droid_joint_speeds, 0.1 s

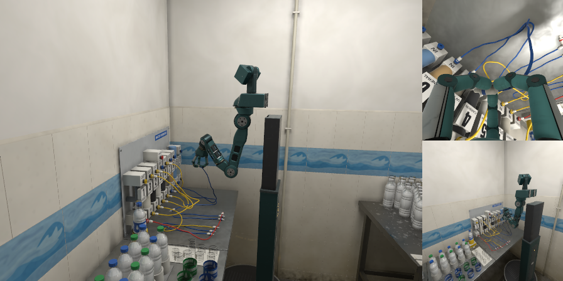R joints -9 5 142 -45 -112 -135, 391 -32 287, 20 -2 -98, -45 89 -11, 11, tips 0 -11 135, 9 5 135, -16 9 136. Torso joints 827. Base. Camera -249 1674 849, 30 -93 -20, -95 -31 1

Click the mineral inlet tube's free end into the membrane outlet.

[-0.48, 0.35, -0.27, 0.22, -0.02, -0.05, 1.00, 0.000, 0.000, 0.000, 0.000, 0.000, 0.000, 0.000, 0.000, 0.000, 0.000, 0.000, 0.000, 0.00]
